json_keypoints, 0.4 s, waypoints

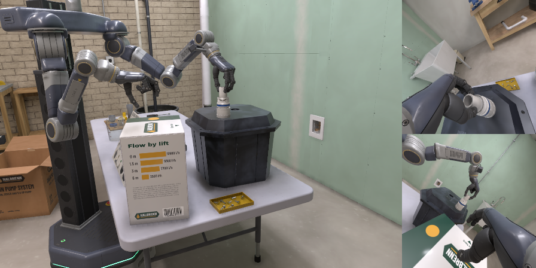R 420 -141 935, 30 29 -91, 66 63 42, 67, tips 15 6 125, 24 88 125, 7 87 125, -10 40 66, -21 39 59. L 645 107 938, 0 0 -100, -90 43 0, 26, tips 15 -25 125, 24 -66 126, 6 -67 125, -10 -43 56, -22 -42 50. Base. Camera 975 -1092 1107, -33 90 -28, 94 33 -4
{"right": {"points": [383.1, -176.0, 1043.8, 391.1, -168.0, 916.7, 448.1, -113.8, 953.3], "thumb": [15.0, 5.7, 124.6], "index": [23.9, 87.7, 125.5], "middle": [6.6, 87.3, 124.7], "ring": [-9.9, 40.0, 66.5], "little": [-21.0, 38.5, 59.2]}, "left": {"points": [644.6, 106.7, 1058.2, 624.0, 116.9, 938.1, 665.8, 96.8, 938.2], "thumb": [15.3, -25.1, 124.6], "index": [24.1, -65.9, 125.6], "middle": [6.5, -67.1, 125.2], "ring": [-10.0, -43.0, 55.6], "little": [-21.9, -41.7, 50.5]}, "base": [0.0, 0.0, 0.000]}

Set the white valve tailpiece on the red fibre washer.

{"right": {"points": [382.5, -175.4, 1043.5, 390.7, -168.0, 916.3, 447.7, -113.5, 952.9], "thumb": [15.9, 4.9, 123.8], "index": [23.9, 87.4, 126.0], "middle": [6.1, 87.2, 124.4], "ring": [-10.0, 40.0, 66.2], "little": [-20.7, 38.6, 59.2]}, "left": {"points": [644.9, 106.7, 1058.2, 619.2, 119.1, 938.1, 671.6, 94.5, 938.3], "thumb": [15.2, -19.3, 124.7], "index": [24.4, -74.1, 125.7], "middle": [6.7, -73.4, 125.4], "ring": [-10.3, -42.4, 55.8], "little": [-21.1, -40.7, 51.3]}, "base": [-0.2, 0.3, 0.000]}
